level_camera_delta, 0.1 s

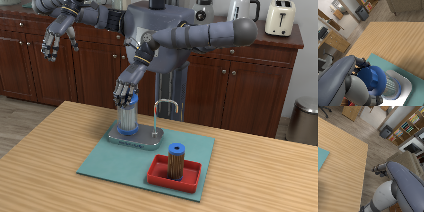R -333 449 1114, 0 100 0, -54 0 -84, 96, tips 15 -12 123, 21 106 124, 4 106 125, -13 107 122, -28 104 102. L -97 580 1021, 0 100 0, 67 -1 74, 71, tips 15 -7 125, 21 -93 126, 4 -92 125, -13 -88 122, -27 -87 110. Camera 760, 1 51 86, 100 -3 0

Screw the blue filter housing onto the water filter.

R498501499500500500500 L500501499500544501485t502461493i500521500m501518498r500500500l499497499
